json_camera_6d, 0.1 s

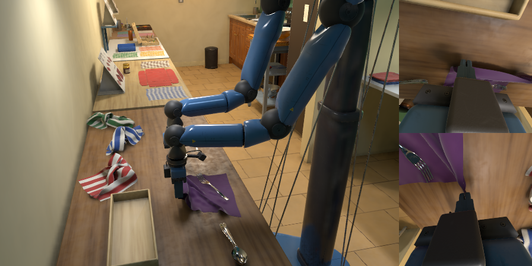R -94 114 1363, 2 91 42, -98 10 -18, 2. L -72 212 1166, 2 90 43, -16 -43 89, 2. Base. Camera 1540, -2 -91 -42
{"right": {"position": [-0.094, 0.114, 1.363], "rotation": [0.204, 0.404, -0.892, -0.979, 0.099, -0.179], "gripper": 0.002}, "left": {"position": [-0.072, 0.212, 1.166], "rotation": [-0.988, 0.084, -0.133, -0.156, -0.425, 0.891], "gripper": 0.002}, "base": [0.000, 0.000, 0.000]}

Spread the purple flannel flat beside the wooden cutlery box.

{"right": {"position": [-0.105, 0.119, 1.357], "rotation": [0.204, 0.410, -0.889, -0.979, 0.100, -0.178], "gripper": 0.003}, "left": {"position": [-0.076, 0.221, 1.150], "rotation": [-0.986, 0.083, -0.142, -0.164, -0.413, 0.896], "gripper": 0.003}, "base": [0.000, 0.000, 0.000]}
